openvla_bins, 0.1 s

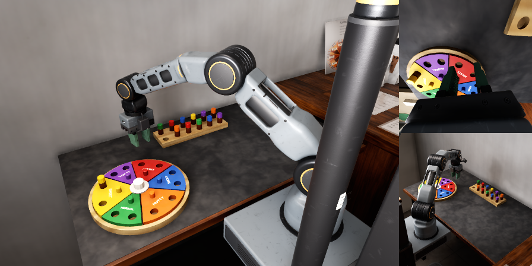R -199 20 952, 3 85 52, 73 -38 57, 34. Base. Camera 621, -3 -85 -53

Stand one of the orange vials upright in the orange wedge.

138 120 140 128 128 128 93 128 128 128
